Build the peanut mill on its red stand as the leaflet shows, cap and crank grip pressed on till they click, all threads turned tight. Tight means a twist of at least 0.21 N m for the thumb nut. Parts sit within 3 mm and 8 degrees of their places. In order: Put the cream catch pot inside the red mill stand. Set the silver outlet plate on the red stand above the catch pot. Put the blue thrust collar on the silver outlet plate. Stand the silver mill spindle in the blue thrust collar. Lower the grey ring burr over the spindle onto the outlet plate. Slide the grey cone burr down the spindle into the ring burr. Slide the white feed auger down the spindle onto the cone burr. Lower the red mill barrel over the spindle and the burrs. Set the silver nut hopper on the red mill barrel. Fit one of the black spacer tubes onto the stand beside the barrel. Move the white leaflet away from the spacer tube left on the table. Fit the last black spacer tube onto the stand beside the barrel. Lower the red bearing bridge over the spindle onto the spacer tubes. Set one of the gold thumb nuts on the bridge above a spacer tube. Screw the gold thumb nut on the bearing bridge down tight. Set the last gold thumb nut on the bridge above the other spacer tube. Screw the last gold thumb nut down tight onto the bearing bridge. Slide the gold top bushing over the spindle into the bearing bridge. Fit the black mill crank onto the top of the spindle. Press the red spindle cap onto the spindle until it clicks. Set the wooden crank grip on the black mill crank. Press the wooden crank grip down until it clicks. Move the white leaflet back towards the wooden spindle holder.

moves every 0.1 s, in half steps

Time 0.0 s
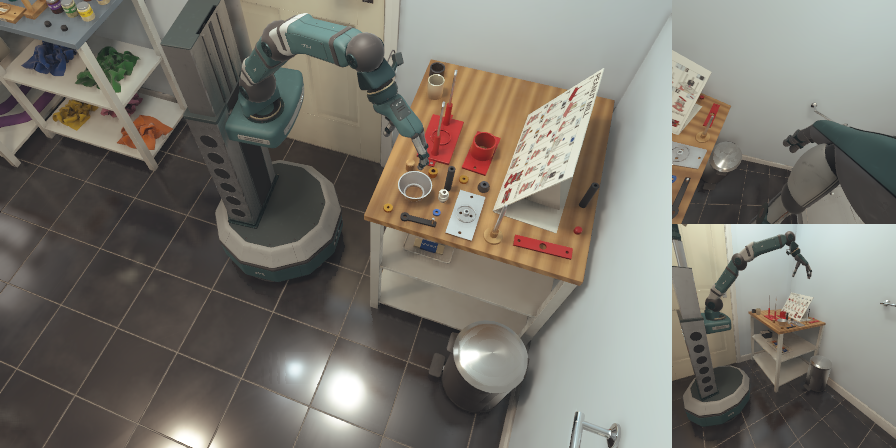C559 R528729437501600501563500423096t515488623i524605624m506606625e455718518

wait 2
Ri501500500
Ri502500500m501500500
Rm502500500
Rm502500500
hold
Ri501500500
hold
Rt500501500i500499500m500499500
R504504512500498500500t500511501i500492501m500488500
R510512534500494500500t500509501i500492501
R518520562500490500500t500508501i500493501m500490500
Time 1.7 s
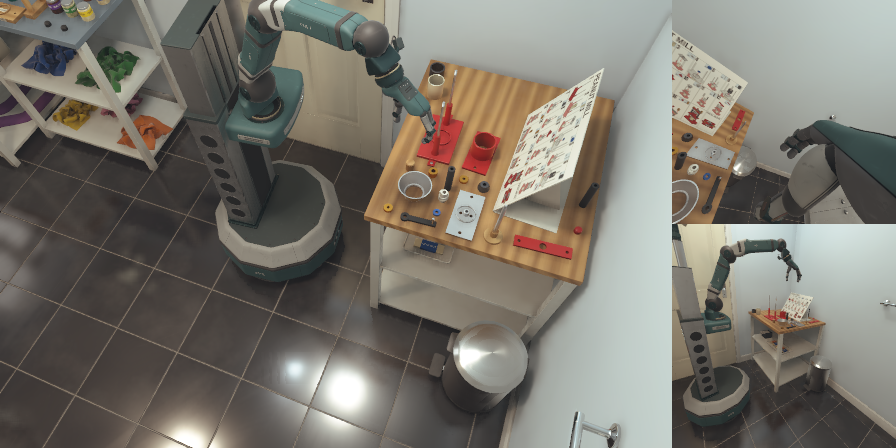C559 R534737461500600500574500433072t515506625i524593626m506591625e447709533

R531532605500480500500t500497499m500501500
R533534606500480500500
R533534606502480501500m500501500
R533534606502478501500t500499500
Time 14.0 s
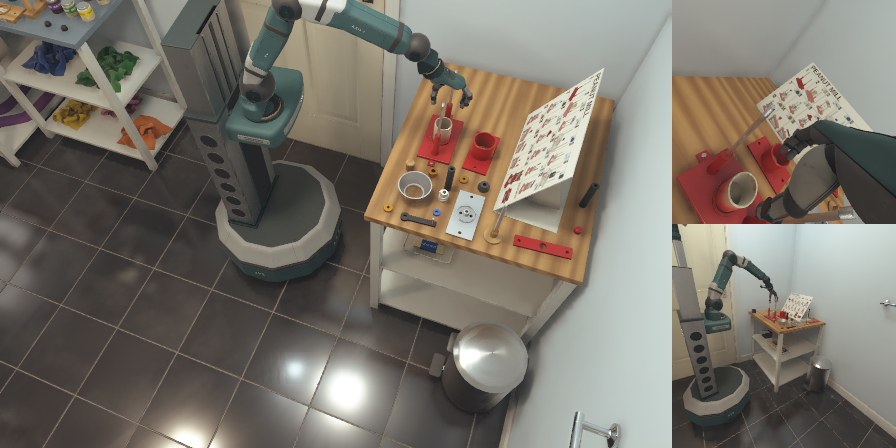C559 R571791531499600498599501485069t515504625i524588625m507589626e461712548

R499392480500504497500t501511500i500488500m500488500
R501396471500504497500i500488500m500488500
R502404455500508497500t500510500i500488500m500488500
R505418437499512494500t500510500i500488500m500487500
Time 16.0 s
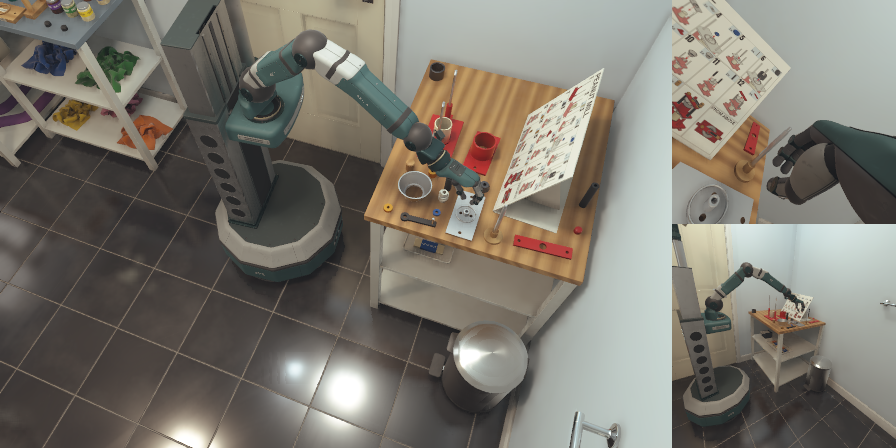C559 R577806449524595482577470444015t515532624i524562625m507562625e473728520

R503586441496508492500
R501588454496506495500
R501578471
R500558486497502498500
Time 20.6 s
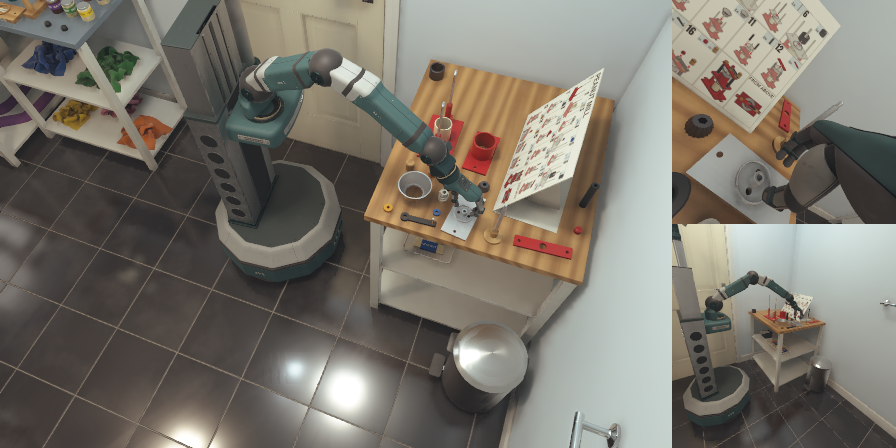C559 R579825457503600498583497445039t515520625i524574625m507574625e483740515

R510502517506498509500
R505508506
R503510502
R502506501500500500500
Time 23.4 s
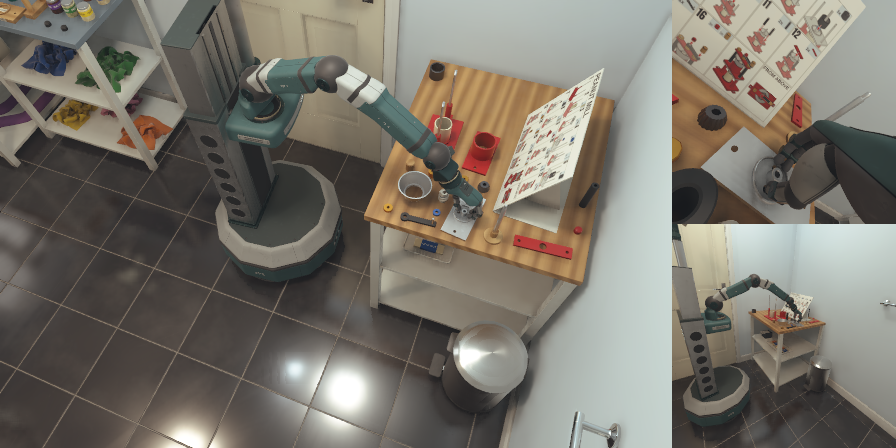C559 R580833458500600500584500445021t516529624i523564625m507565625e486745514

R500504500t500500501i500502500m500501500
R500506500t499497501
R499506502
hold
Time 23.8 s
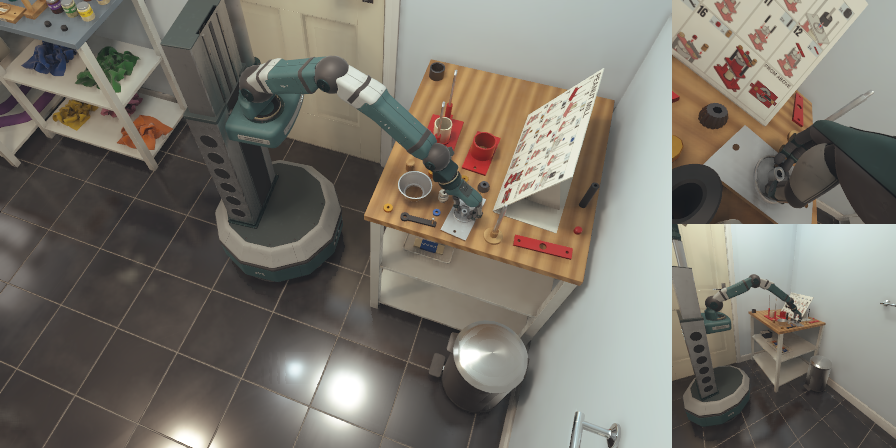C559 R580834458500600500584500445025t515527625i524567625m507567625e486745514

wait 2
Rt500506500i500496500m500496500
hold
Rt500506500i500496500m500496500
Rt500505500i500496500m500496500
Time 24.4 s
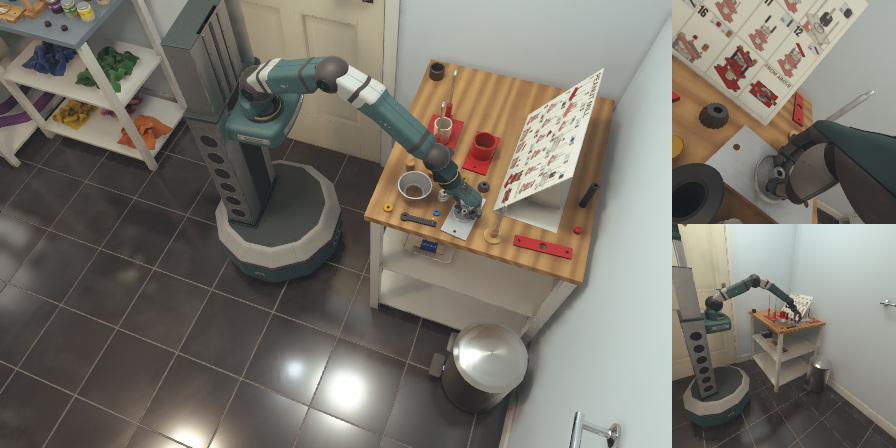C559 R580834458500600500584500446017t515532625i524563625m507563625e486745514

Rt500500499i500496500m500496500
Ri500496500m500496500
Ri500496500m499500500
Rt500499500i500495500m500501500
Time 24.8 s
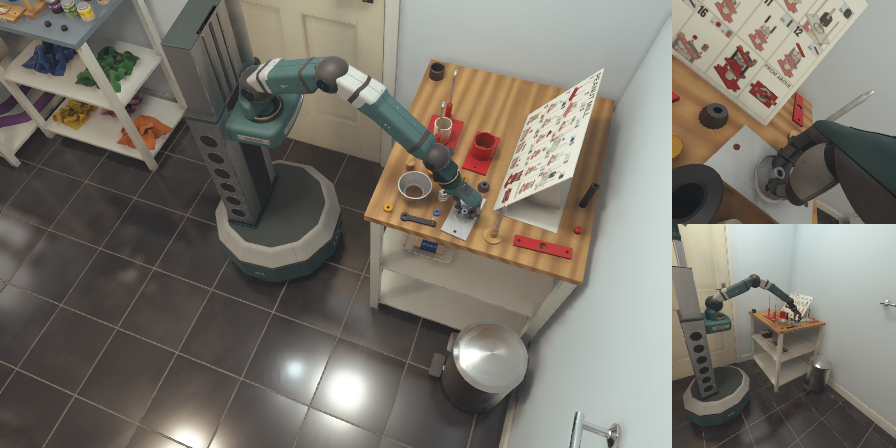C559 R580834458500600500584500446013t515532624i524559625m506560625e486745514

Rt500503500i500499500m500498500
Rt501507499i499498499m500496499
Rt501506499
Rt501506498i499497498
Rt501506498m500496498
Rt501508497i499496498
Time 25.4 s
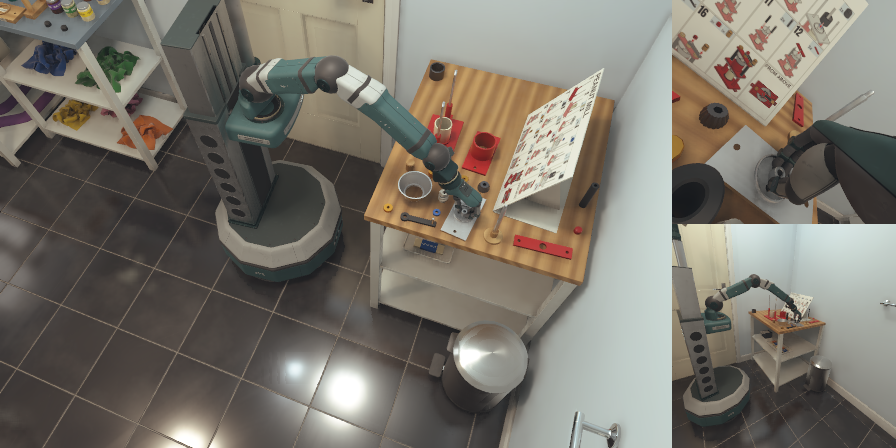C559 R580834458500600500584500446011t515533624i523559625m506559625e486745514

hold
Rt501509498m500495498
Ri500495499
R500486500
R500466500t501510497m499495498
R498436499
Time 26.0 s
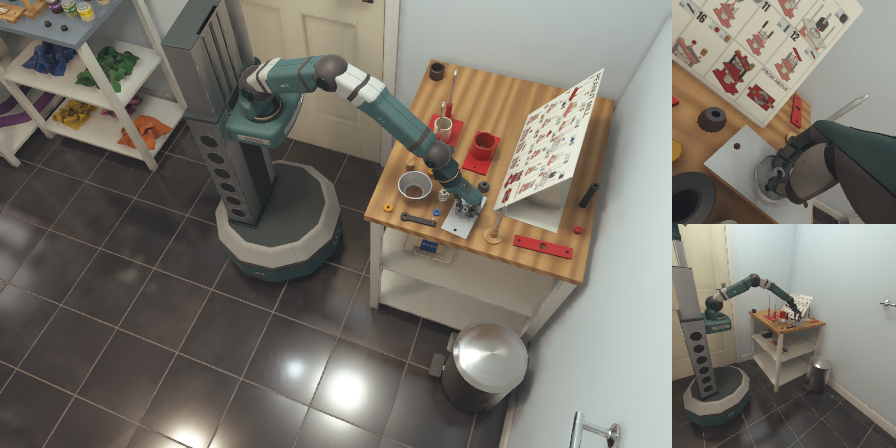C559 R580830458500600500584500446010t515534624i524558625m506559625e486744515

R496410499t501512496i498494498m499494497
R491396499
R486392500t500513496i498493498m500493497
R476392500500502500500
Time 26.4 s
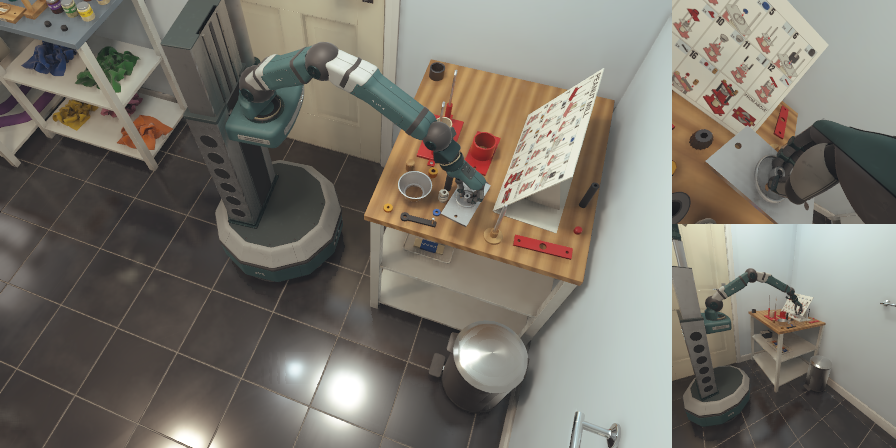C559 R578810458500600500584500445009t515534624i523558625m506559625e481736517

R464396502500504500500
R450402501500504500500
R436414501502506501500
R420430499502508501500
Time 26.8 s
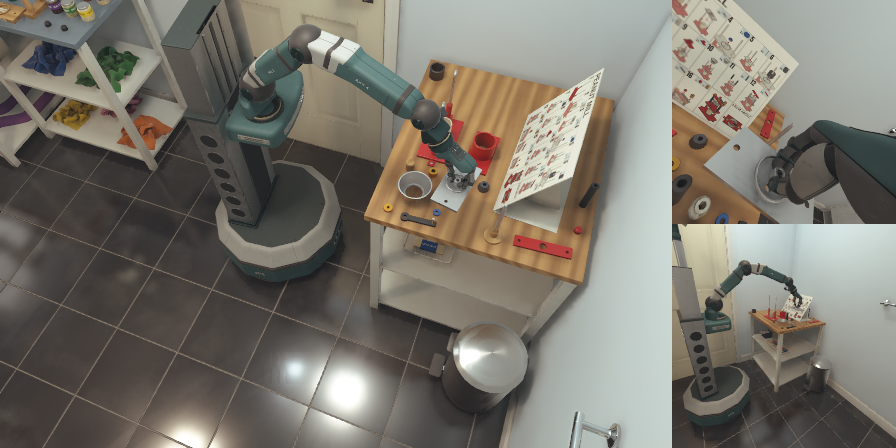C559 R567791458500600500581500442009t515534624i523558625m506559625e471725522

R407446500502510501500
R400458500500510500500
R397464500500510500500
R394466501500512503500
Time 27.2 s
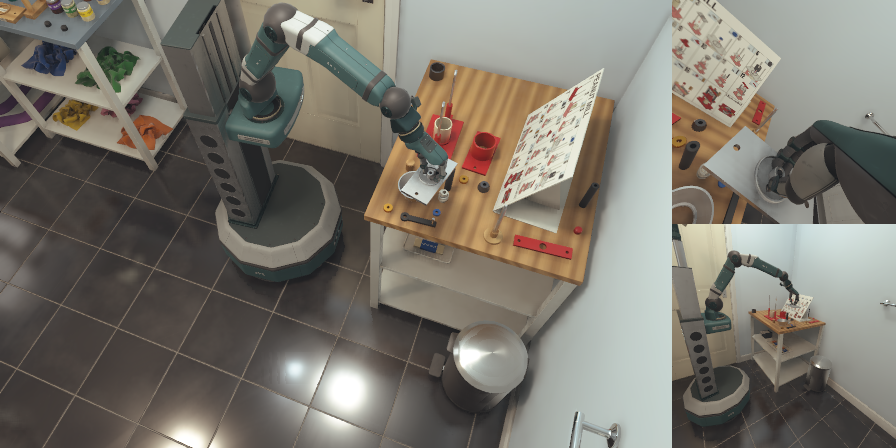C559 R547783459501600500577499436009t515534624i523558625m506559625e457714529

R392464500500512503500
R394464498502512501500
R394466498502514501500
R395466499502514501500
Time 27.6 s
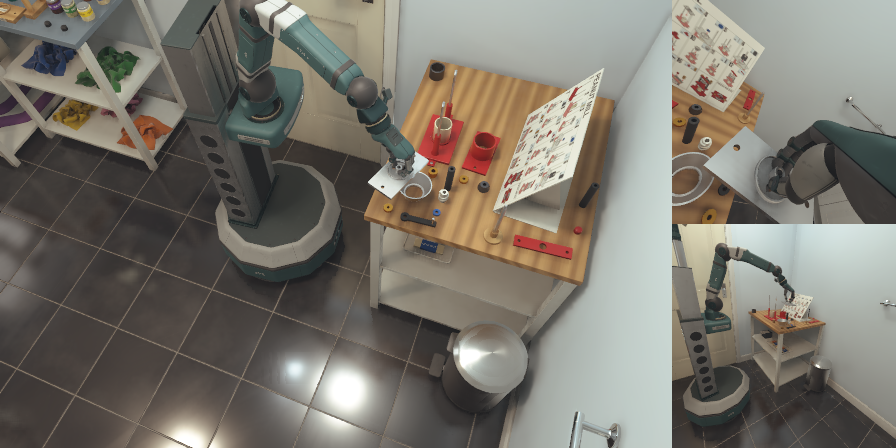C559 R525776459501600500571500429009t514534624i523558625m506559625e442707537

R394466498500516500500
R394464498500516500500
R392464497500518503500
R392464497500518503500
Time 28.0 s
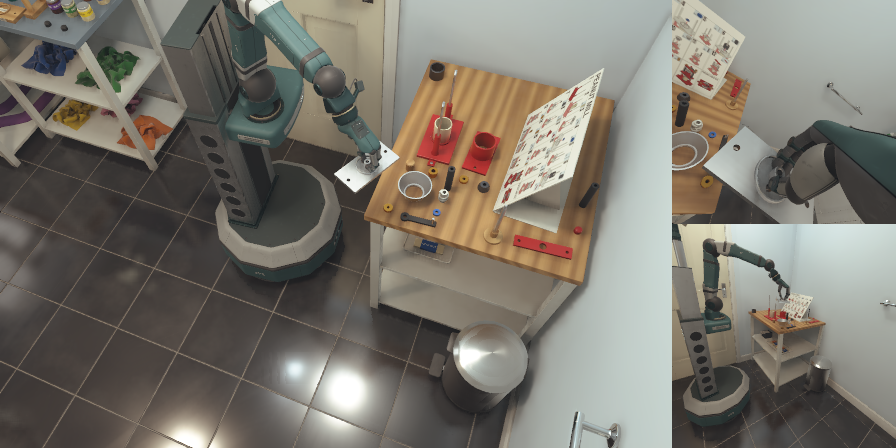C559 R504769460501600500562499421009t514534624i523558625m506559625e430704548

R392466497500520503500
R394466498502520501500
R396468498502520501500
R409470497499518502500
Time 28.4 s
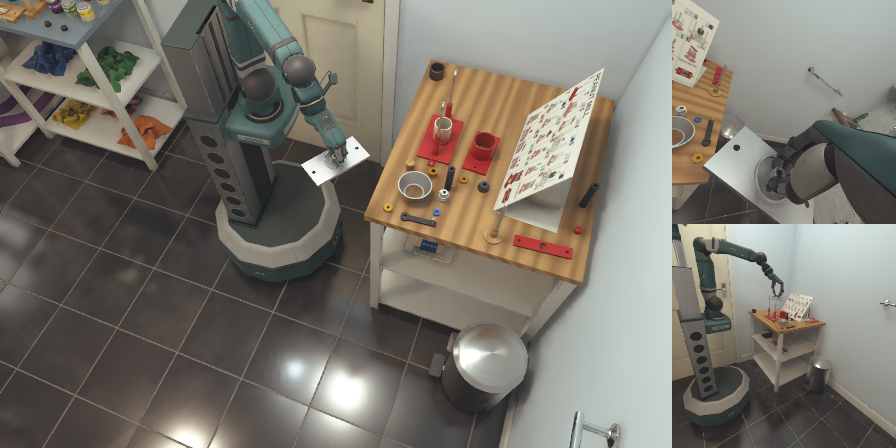C559 R484763460501600500550500413009t514534624i523558625m506559625e422704558

R426476497499516502500
R452484495502510501500
R473494496
hold
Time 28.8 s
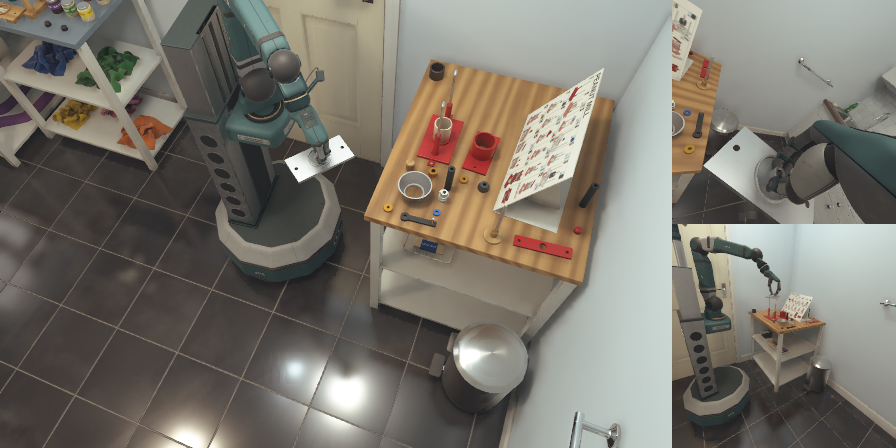C559 R476760460500600500545500411009t514534624i523558625m506559625e420704563

R497498498500500500500
hold
B500500504
B500500516
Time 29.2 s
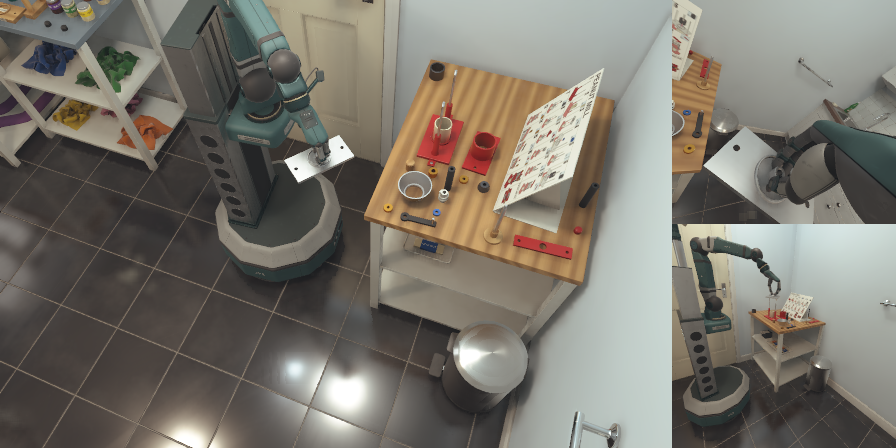C559 R477760460500600500545500411009t514534624i523558625m506559625e420704563

B500500534
B500500551
R500498503 B500500564
B500500569
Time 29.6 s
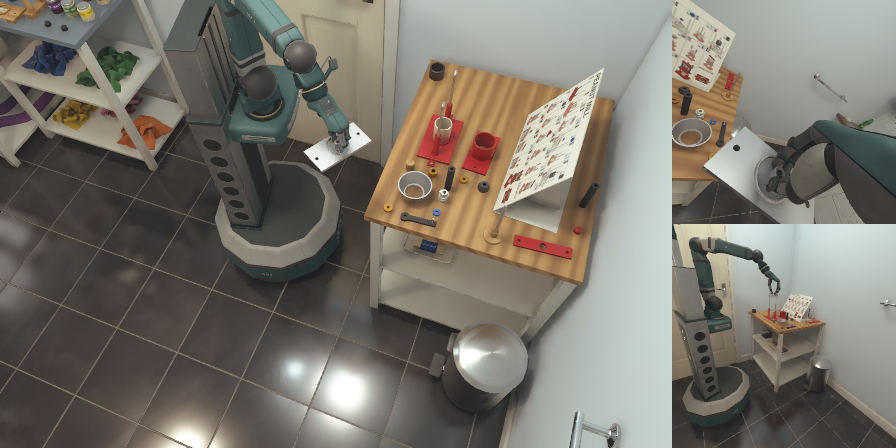C559 R491760472500600500558500419009t514534624i523558625m506559625e419704564

B500500569
B500500563
B500500552
B500500536
